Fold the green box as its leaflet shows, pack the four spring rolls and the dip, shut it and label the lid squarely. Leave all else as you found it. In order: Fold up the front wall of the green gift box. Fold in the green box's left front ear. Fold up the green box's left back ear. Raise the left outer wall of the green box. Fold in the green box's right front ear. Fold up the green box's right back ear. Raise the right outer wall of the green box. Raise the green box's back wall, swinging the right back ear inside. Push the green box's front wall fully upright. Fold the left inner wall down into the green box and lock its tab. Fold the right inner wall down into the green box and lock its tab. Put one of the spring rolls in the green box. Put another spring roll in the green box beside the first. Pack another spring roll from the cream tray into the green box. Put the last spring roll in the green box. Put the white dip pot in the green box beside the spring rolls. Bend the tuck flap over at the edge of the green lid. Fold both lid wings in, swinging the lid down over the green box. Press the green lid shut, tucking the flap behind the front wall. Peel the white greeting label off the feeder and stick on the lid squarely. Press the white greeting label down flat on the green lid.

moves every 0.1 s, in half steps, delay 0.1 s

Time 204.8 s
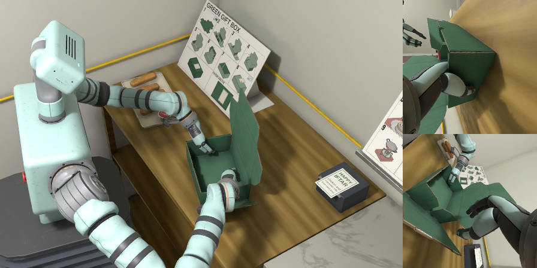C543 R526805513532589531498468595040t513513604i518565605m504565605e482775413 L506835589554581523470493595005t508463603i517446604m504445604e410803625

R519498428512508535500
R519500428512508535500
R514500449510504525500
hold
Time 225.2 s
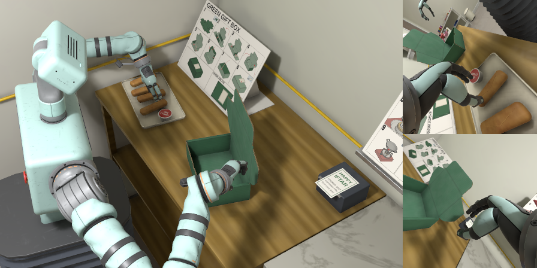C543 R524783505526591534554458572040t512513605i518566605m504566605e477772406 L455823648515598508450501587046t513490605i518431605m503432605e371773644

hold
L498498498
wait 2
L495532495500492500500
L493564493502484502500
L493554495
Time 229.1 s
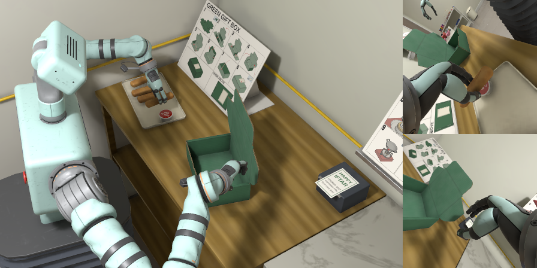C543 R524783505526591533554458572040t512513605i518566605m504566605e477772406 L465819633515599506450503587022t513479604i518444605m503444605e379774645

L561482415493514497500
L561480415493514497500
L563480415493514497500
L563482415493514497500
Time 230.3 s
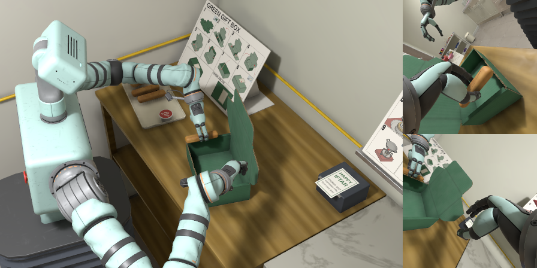C543 R524783505526591533554458572040t512513605i518565605m504566605e477771406 L502813575516598492473513595022t513479604i518444605m503444605e429787630

L545496405498506498500
L545496405498506498500e566510432
L542502410496504499500
L534532425498504498500
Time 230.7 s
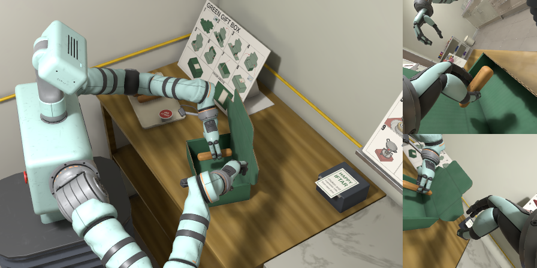C543 R524783505526591533554458572040t512513605i518566605m504566605e477771406 L513813554516598489478514596022t513479604i518444605m503444605e443788616

L524562447
L510586474
L501592494498500498500
L496566503
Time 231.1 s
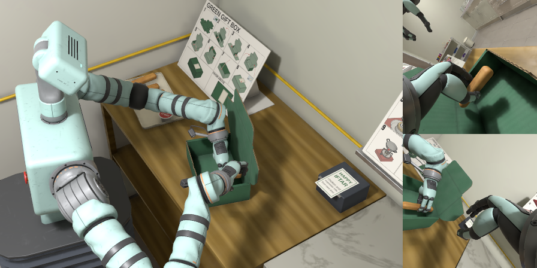C543 R524783505526591534554458572040t512513605i518566605m504566605e477771406 L518827544516598488479515597022t513479604i518444605m503444605e444795606

L496532503500500498500
L496516503t499495499m500502499
L496512503
L498506502
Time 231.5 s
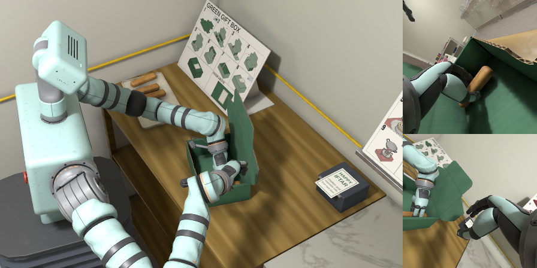C543 R524783505526591534554457572040t512513605i518566605m504566605e477771406 L517835545516598488480515597022t513479604i518444605m503444605e443798605

L498500500
hold
hold
hold
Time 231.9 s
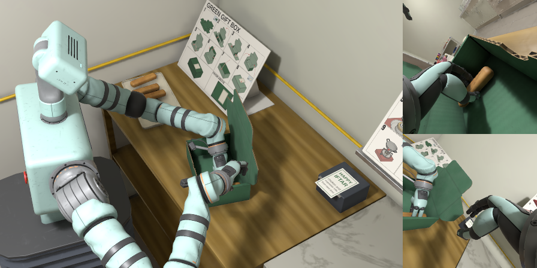C543 R524783505526591534554457572040t512513605i518565605m504566605e477771406 L517836545517598488480515597022t512479604i518445605m503444605e443798604

hold
L496496503
L497496505
hold
Lt501495499i500504500m500502500
hold
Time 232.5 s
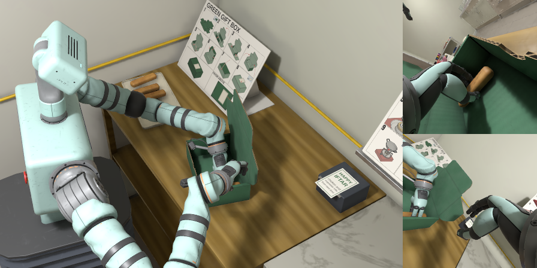C543 R524783505526591534554457572040t512513605i518565605m504566605e477771406 L517836545517598488480515597022t512479604i518445605m503444605e443798605

hold
Lt500497500i500502500m500501500
Lt499500500i500500499m500500499
Lt500501500i500499500m500499500
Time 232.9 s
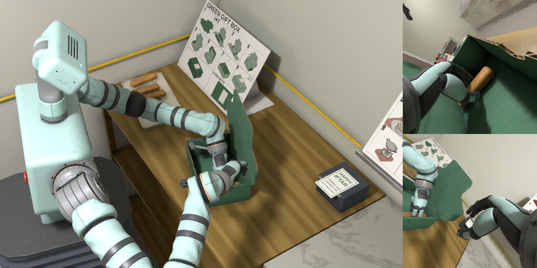C543 R524783505526591534554457572040t512513605i518565605m504566605e477771406 L517836545516598488480515597022t512479604i518445606m503444605e443798605

Lt500501500i500498500m500498500
Lt500502500i500497500m500497500
Lt500503500i500497500m500497500
Lt500509500i500491500m500491500
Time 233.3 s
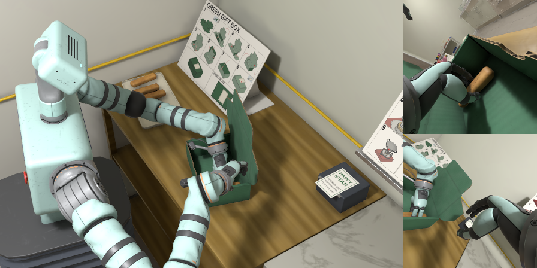C543 R524783505526591534554457572040t512513605i518566605m504566605e477771406 L517836545516598488480515597027t512481604i518442605m503442605e443798605

Li500491500m500491500
Lt501506500i500492500
Lm500495500
hold
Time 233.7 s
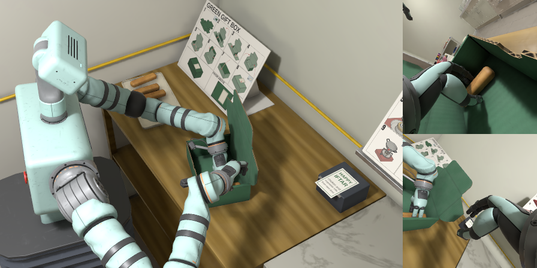C543 R524783505526591534554458572040t512513605i518565605m504566605e477771406 L517836545516598488480515597044t512489604i518433605m503433605e443798605

Lm500499500
L498494502
hold
hold
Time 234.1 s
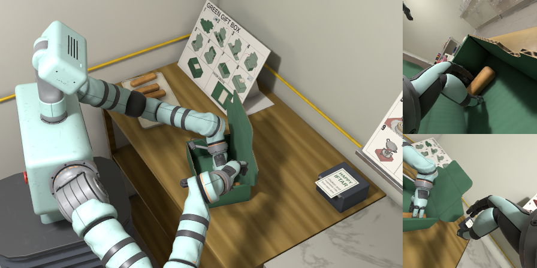C543 R524783505526591534554457572040t512513605i518565605m504566605e477771406 L517836545516598488480515597046t513490604i518432605m503431605e443798605

L496496501
L496476501
L498440502
L497414505
L493402507
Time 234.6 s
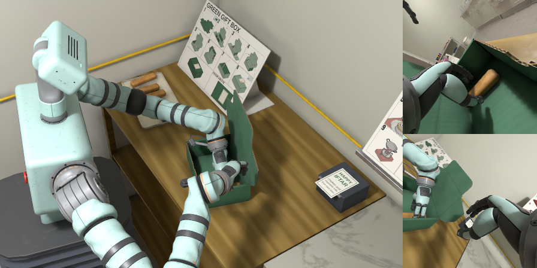C543 R524783505526591534554457572040t512513605i518566605m504566605e477771406 L517828545517598488480515597046t513490604i518432605m503431605e444793608

L485418531
L472450565
L462478587
L459494596
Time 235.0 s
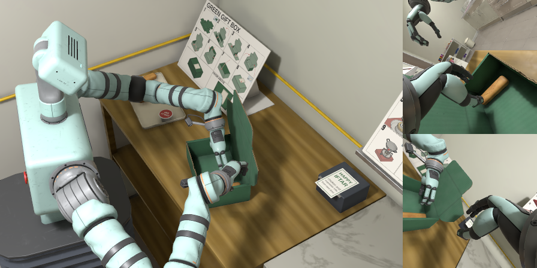C543 R524783505526590534554457572040t512513605i518565605m504566605e477771406 L513813555517598488480515597046t513490604i518432605m503431605e440788620

L457500598
L457500598e441500546
L457500598
L459502596
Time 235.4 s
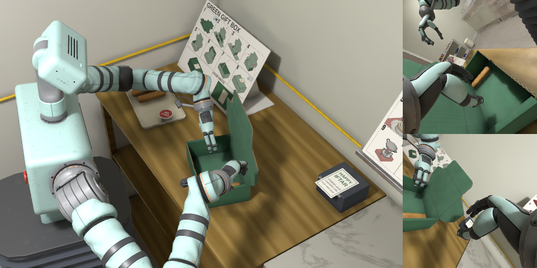C543 R524783505526591534554457572040t512513605i518566605m504566605e477771406 L505813576517598488480516597046t513490604i518432605m503431605e427787631

L459502596
L457500598
L457500594
L452502591502498502500
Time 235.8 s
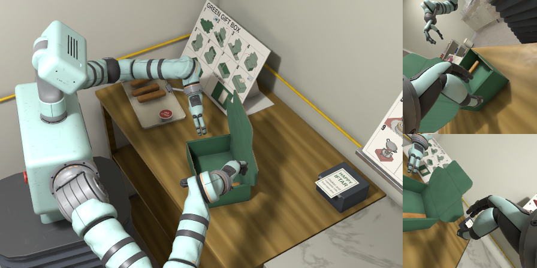C543 R524783505526591534554457572040t512513605i518566605m504566605e477771406 L496814597517598488480516597046t513490604i518432605m503431605e414784639

L448506590504494501500
L443508586506492501500
L441508583506492501500
L440508581506492501500
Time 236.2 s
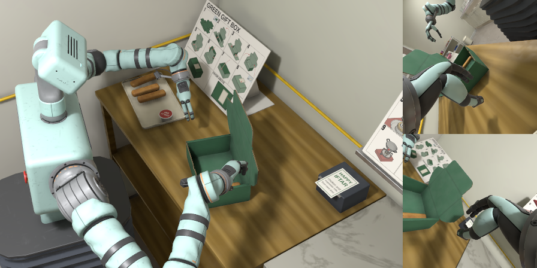C543 R524783505526591534554457572040t512513605i518565605m504566605e477771406 L484815616517598491475513596046t513490604i518432605m503431605e400780644

L440508581508492501500
L438510581508492501500
L438510581507492503500
L440510581507490503500
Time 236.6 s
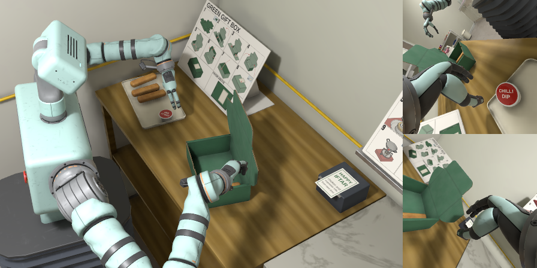C543 R524783505526591534554458572040t512513605i518566605m504566605e477771406 L470818637517599498468507595046t513490604i518432605m503431605e387775646

L440508581508490501500
L440508581508492501500
L440508581506492501500
L440508581507492503500
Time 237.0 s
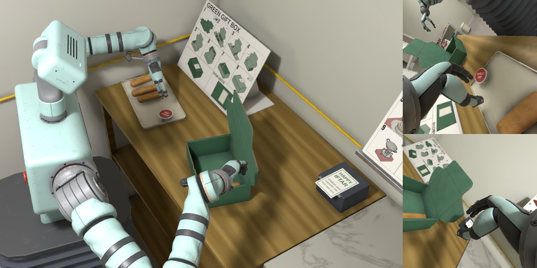C543 R524783505526591534554458572040t512513605i518565605m504566605e477772406 L458820653517599503463503593046t513490604i518432605m503431605e378771646

L453506560507494503500
L478502526504496501500
L495498505
hold
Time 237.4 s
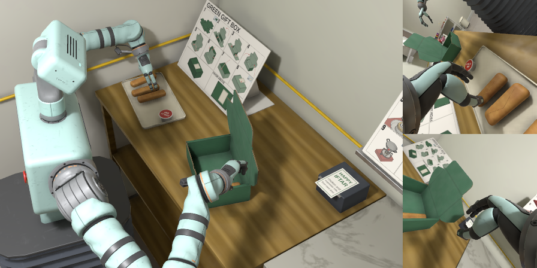C543 R524783506526591533554458572040t512513605i518565605m504566605e477772406 L451822664516599507459500591046t513490604i518432605m503431605e376770646

hold
hold
hold
L499496496
hold
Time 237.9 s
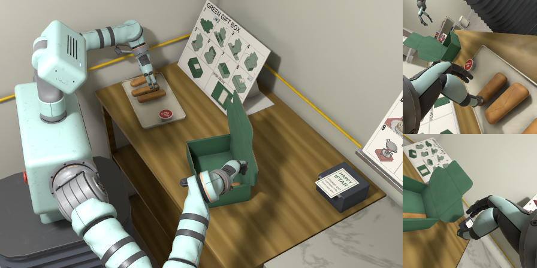C543 R524783506526591533554458572040t512513605i518566605m504566605e477772406 L451822664515599507459500591046t513490604i518432605m503431605e376770646

hold
hold
L503536491
L506570487500502500500
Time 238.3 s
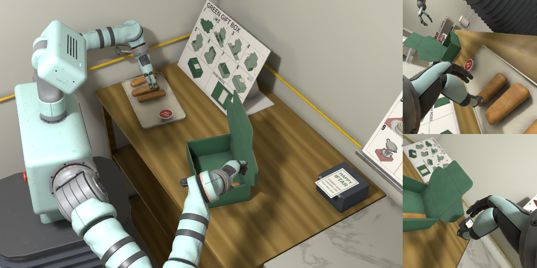C543 R524783505526591534554458572040t512513605i518566605m504566605e477771406 L451825663515599507459500591046t513490604i518432605m503431605e377772646

L502558489
L499530494
L498518498
L498516498
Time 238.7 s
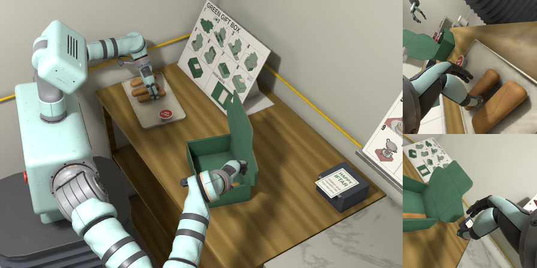C543 R524783506526591533554458572040t512513605i518565605m504566605e477771406 L452835662515599507460500592046t513490604i518432605m503431605e379778644

hold
L500500498
hold
hold
L498496500t500497500i500503500m500503500
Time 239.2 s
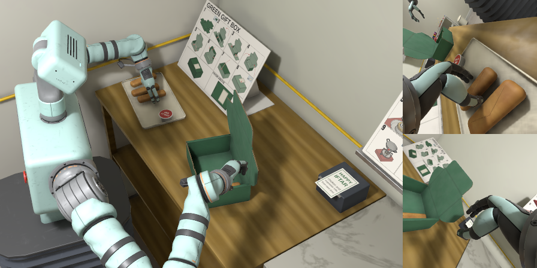C543 R524783506526591533554458572040t512513605i518565605m504566605e477771406 L452837662515599507460500592046t513490604i518432605m503431605e379779643

Lt500494500i500505500m500505500
L496496501
Lt500495500i500505500m500505500
L498496500t500496500i500505500m500505500
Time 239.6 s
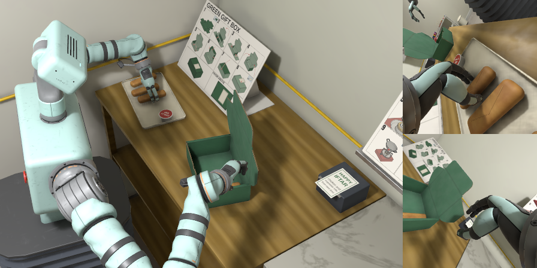C543 R524783506526591533554458572040t512513605i518565605m504566605e477771406 L452836663515599507460500592036t513485604i518437605m503436605e379779643

L498496500t500496500i500505500m500505500
L498498500t500496500i500505500m500505500
Lt500496500i500506500m500505500
Lt500501500i500501500m500502500
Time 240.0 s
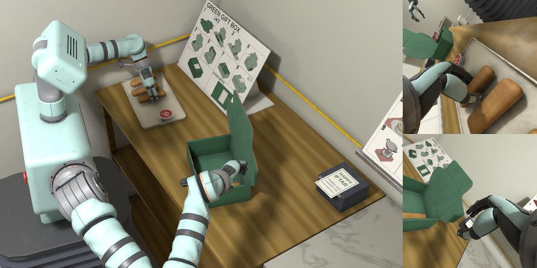C543 R524783505526591534554458572040t512513605i518565605m504566605e477771406 L452836663515599507460500592027t513482605i518442606m503442605e379779643

Lt500496499i500503499m500500499
Lt500492498i500504498m500500499
hold
Lm500502500
Li499505499
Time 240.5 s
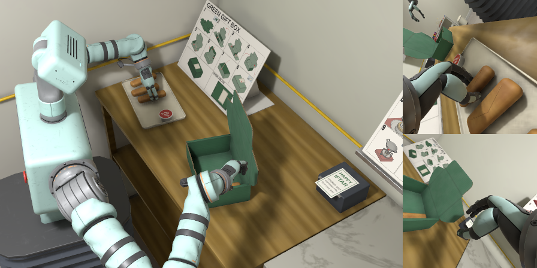C543 R524783506526591533554458572040t512513605i518566605m504566605e477772406 L451837663515599507460500592025t513480604i518443605m503442605e379779643

hold
hold
L501450496
L506408487
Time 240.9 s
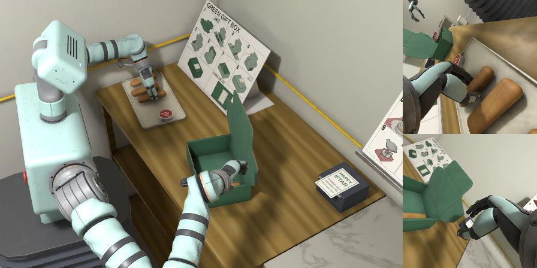C543 R524783506526591533554458572040t512513605i518565605m504566605e477772406 L452833663515599507460500592024t513480604i517444605m503443605e378777644

L521416458500502500500
L539444431500504500500
L551466415500506500500
L554478410498506500500
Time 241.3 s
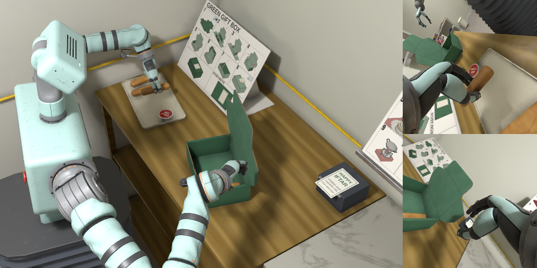C543 R524783505526591533554458572040t512513605i518565605m504566605e477772406 L459820650515599507462499593023t513479604i517444605m503443605e379771646

L556484408
L555486406498504500500
L555484406498506500500
L555484406498506500500
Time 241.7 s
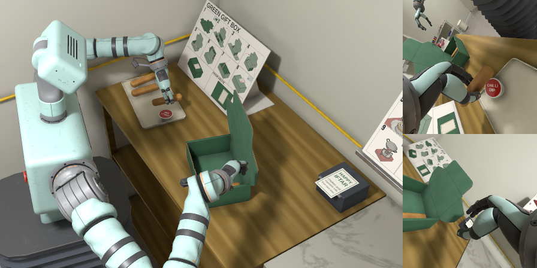C543 R524783506526591533554458572040t512513605i518566605m504566605e477771406 L472817630514599506466499594023t513479604i517444605m503443605e388774646

L555484406498506500500
L555484406498506498500e569528487
L555484406500506498500e574526482
L554484408500504500500e578520479
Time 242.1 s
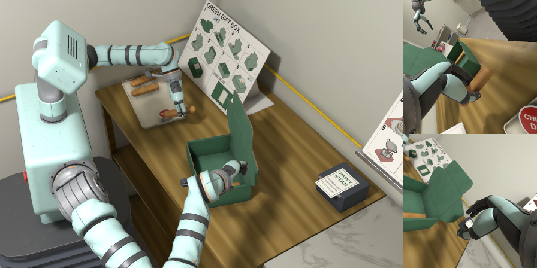C543 R524783505526591533554458572040t512513605i518565605m504566605e477771406 L484815610514599505470499595023t513479604i517444605m503443605e403779644

L554486406498504500500
L554488406498504500500t501495500m500502500
L552490406500504500500
L552494406500504498500
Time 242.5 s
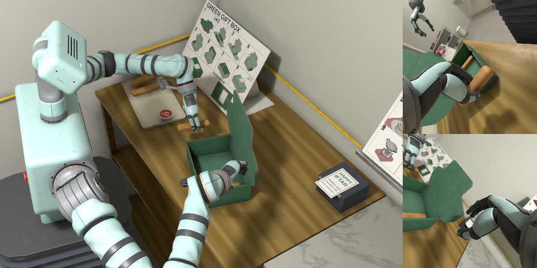C543 R524783505526591533554458572040t512513605i518566605m504566605e477771406 L496813589513599505473499596023t513479604i517444605m503444605e421781638

L552496406498504498500
L549496405498504500500t501494499i500505500m500503499
L550496407e575510437
L550502411500504498500
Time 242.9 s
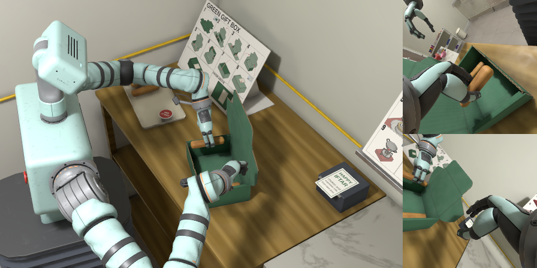C543 R524783505526591533554458572040t512513605i518565605m504566605e477771406 L508813569512599504475499597022t513479604i517444606m503444605e438783626

L541530426
L526562447
L512586474
L501594494
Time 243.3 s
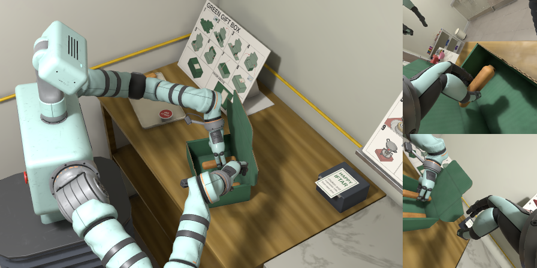C543 R524783505526591534554458572040t512513605i518566605m504566605e477771406 L515825556513599504477499597022t513479604i517445606m503445605e444789614

L496570503
L496538503
L499514494500500500500
L500502488
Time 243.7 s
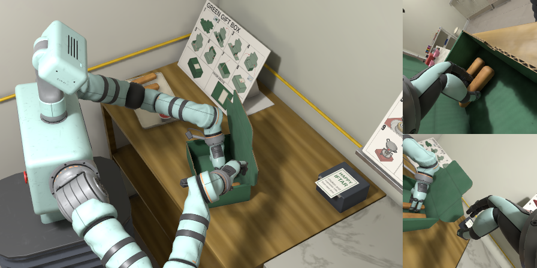C543 R524783505526591534554458572040t512513605i518565605m504566605e477771406 L515835556513599503477500597022t513479604i517445606m503445605e442794611

L501498484t500493499
L501500482
L501502484
L502504488
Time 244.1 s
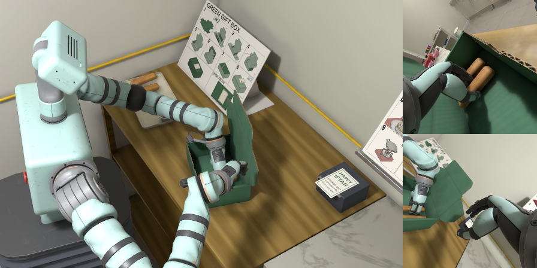C543 R524783505526591534554457572040t512513605i518565605m504566605e477771406 L516836552513599503477500597021t513479605i517445606m503446605e443794609

L501502492
hold
hold
hold
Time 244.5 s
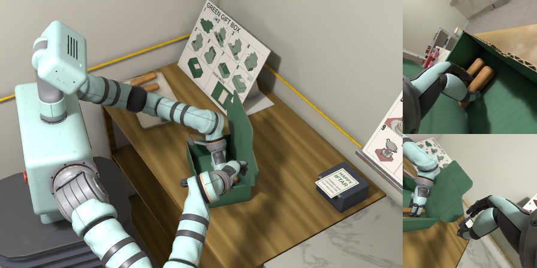C543 R524783505526591534554458572040t512513605i518566605m504566605e477771406 L516836551513599503477500597021t513479605i517445606m503445605e444795608

L496500503t499495499i500503499m501500500
L497498505t500498500i500501500m500501500
Lt500501500i500499500m500499500
L497496505t500501500i500499500
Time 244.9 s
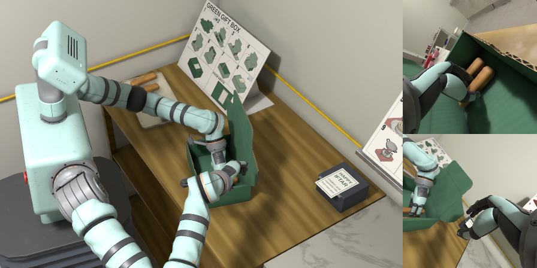C543 R524783505526591534554458572040t512513605i518566605m504566605e477771406 L516836551513599503477500597023t513480605i518444606m503445605e444795608

Lt500502500i500498500m500498500
L496488503t500502500i500497500m500497500
L498456502t500505500i500493500m500494500
L499422504t500510499i500489499m500488500
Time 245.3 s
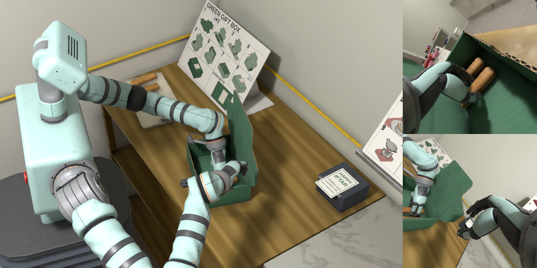C543 R524783505526591534554457572040t512513605i518565605m504566605e477771406 L516832551513599503477500597029t513482605i518441606m503441605e444793609

L495404509t500508499m500490500
L489404518i500494500
L476434549t500501500i500498500
L463470581e458492555
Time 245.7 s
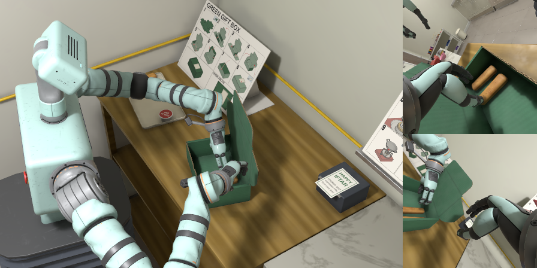C543 R524783505526590534554457572040t512513605i518565605m504566605e477771406 L513814557513599504477499597046t513490604i518432605m503432605e445784618

L455490597
L453498599
L453500599
L455502599
